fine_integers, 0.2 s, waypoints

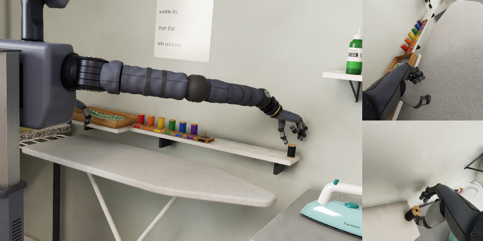R 576 -806 1044, 16 -24 -96, 54 -79 29, 44, tips 15 17 125, 24 76 126, 6 76 126, -10 40 66, -22 39 60. L 508 134 982, 5 -7 -100, -49 87 -9, 45, tips 15 -17 124, 21 -77 126, 4 -76 126, -13 -78 122, -28 -79 109. Base. Camera -1102 -988 1403, 92 35 -19, 37 -93 7
57555,-80618,104447,27308,8376,1227,4438,1461,1680,12472,2370,7629,12560,649,7605,12602,-989,4000,6582,-2156,3894,5954,50773,13360,98228,-7877,30100,-1284,4451,1463,-1704,12444,2107,-7666,12550,404,-7643,12558,-1260,-7754,12171,-2769,-7908,10888,0,0,0

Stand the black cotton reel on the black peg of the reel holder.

57628,-80551,102821,27310,8377,1225,4403,1467,1674,12473,2365,7577,12557,646,7611,12598,-992,4001,6558,-2112,3905,5899,50785,13356,98219,-7878,30101,-1282,4484,1482,-1719,12445,2101,-7616,12548,408,-7619,12553,-1256,-7759,12167,-2764,-7873,10886,0,0,1
